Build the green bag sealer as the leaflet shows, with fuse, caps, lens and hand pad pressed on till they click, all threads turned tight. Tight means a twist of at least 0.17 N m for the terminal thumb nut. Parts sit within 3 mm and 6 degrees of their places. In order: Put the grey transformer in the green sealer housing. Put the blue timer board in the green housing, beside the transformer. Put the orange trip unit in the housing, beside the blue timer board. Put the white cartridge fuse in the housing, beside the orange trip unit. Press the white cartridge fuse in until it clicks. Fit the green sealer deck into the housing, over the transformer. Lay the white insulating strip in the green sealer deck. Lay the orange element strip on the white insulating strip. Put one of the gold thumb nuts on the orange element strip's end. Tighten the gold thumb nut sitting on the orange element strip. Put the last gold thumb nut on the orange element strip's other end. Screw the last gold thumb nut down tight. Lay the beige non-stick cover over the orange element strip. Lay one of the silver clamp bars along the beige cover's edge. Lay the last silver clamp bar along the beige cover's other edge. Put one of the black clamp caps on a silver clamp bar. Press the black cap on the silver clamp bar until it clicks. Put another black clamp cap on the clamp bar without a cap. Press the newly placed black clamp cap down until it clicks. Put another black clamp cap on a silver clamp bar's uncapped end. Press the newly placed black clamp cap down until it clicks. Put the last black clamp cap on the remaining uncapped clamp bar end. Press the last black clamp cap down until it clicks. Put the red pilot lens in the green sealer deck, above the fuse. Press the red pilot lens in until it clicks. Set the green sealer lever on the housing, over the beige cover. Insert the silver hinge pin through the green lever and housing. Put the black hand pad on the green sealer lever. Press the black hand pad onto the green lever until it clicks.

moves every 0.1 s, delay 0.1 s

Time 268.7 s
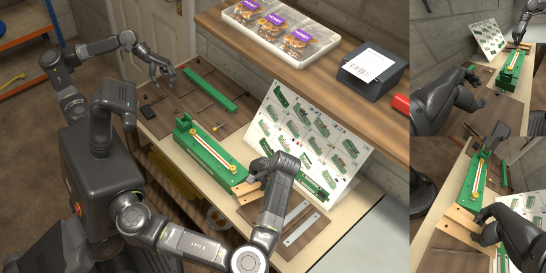C550 R544776425506599490463511592019t515529624i524563625m506563625r490543556l478542551e528738337 L460763530516585450402518499035t515478624i523428625m506428625r490460566l478461559e355745538

R464478535504537500500e501477511
R462489536504537500500
R460496538504536500500
R459503538504536500500
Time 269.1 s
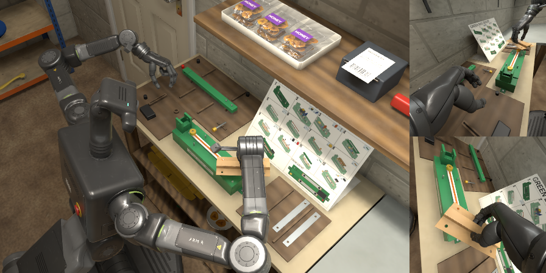C550 R530767440502600493512507599019t515529624i524563625m506563625r490543556l478542551e529730342 L460763530516585450402518499035t515478624i523428625m506428625r490460566l478461559e356745538

R460507538504536500500
R464508534504533500500e502475560
R469508529504529500500
R476508521503522500500
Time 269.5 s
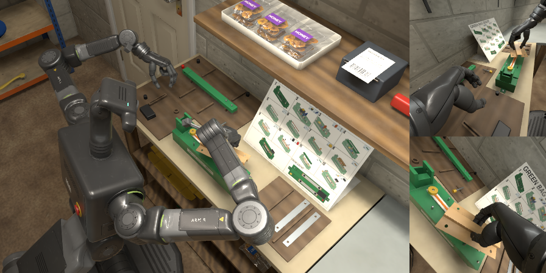C550 R515770455501600497556502583019t515529624i524563625m506563625r490543556l478542551e531720362 L460763530516585450402518499035t515478624i523428625m506428625r490460566l478461559e356745538

R483509514502515500500
R492510507501508500500
R497511502
R499508499500501500500
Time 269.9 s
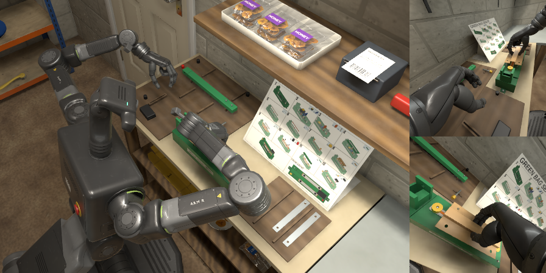C550 R507773462501600500573500568019t515529624i524563625m506563625r490543556l478542551e530717378 L460763530516585450402518499035t515478624i523428625m506428625r490460566l478461559e356745538

R499504499
hold
hold
hold
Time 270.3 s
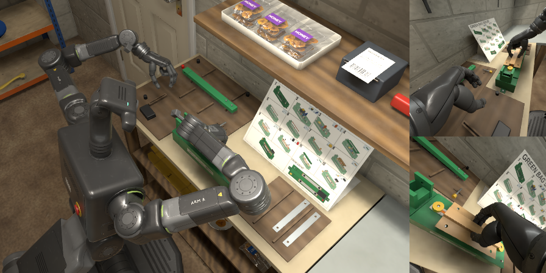C550 R507776463501600500575500567019t515529624i524563625m506563625r490543556l478542551e530718379 L460763530516585450402518499035t515478624i523428625m506428625r490460566l478461559e356745538

R500499498
R500501498501500501500
R499503499502500501500
R499504499
R500503499
